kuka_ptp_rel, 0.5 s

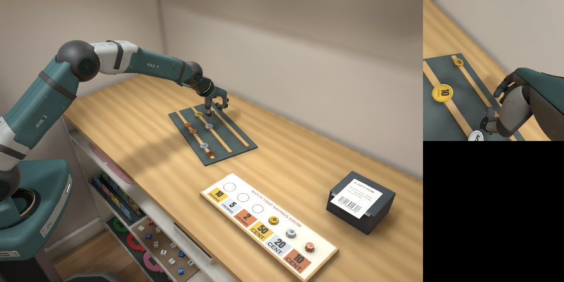R joints -41 48 73 23 0, 590 478 44, 0 0 -100, 75 66 -1, 13, tips 17 27 106, 17 67 108, 6 43 74. Torso joints 553. Camera 605 -563 694, -3 80 -60, 100 0 -6

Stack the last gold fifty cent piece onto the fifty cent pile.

PTP_REL {A1 -6.76, A2 11.07, A3 -18.64, A4 7.56, A5 0.17}
GRIP(13.6)
